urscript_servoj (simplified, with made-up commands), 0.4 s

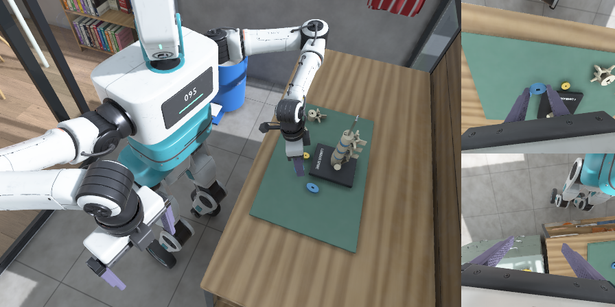R joints -9 117 33 109 -57 101 -148, 347 -371 280, 0 0 -100, 0 100 0, 128. L joints 102 38 -105 117 77 -85 110, 455 172 70, 27 15 -95, -50 86 0, 45. Torso joints 361. Base. Camera 600 -444 889, -35 50 -79, 80 60 2
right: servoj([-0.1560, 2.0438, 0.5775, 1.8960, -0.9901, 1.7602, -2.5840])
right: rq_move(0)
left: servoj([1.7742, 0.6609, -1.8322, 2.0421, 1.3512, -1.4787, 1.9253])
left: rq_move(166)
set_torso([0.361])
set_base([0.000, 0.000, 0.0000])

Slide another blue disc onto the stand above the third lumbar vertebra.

right: servoj([-0.1558, 2.0455, 0.5786, 1.8938, -0.9885, 1.7616, -2.5846])
left: servoj([1.9819, 0.7281, -1.7142, 1.9499, 1.5968, -1.6067, 1.6342])
left: rq_move(178)
set_torso([0.360])
set_base([0.000, 0.000, -0.0001])
